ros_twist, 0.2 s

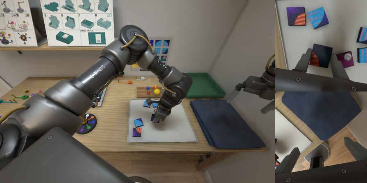R 589 -232 270, 0 0 -100, 0 -100 0, 110. L 475 109 78, -5 24 -97, 98 19 0, 45. Base. Head 29 43. Camera 123 40 609, 64 35 -68, 48 -88 0

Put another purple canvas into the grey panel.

right_twist: {linear: {x: 0.000, y: 0.000, z: 0.000}, angular: {x: 0.00, y: 0.00, z: 0.00}}
right_gripper: {position: 0.110}
left_twist: {linear: {x: 0.003, y: 0.241, z: 0.020}, angular: {x: -0.03, y: 0.01, z: -0.48}}
left_gripper: {position: 0.042}
cmd_vel: {linear: {x: 0.000, y: 0.000}, angular: {z: 0.00}}
head: {pan: 0.00, tilt: 0.00}
